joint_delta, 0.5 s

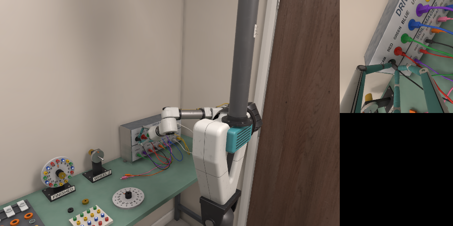R joints 62 59 -68 122 -158 73 73, 646 -236 157, 84 -10 -54, -53 7 -84, 16, tips 0 -22 199, 7 8 200, -8 7 200. Torso joints 400. Base. Camera -272 614 716, 61 -74 -29, -77 -64 2

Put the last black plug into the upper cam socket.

R504493503473499482491511t500500499i485473488m517479490 B500500500
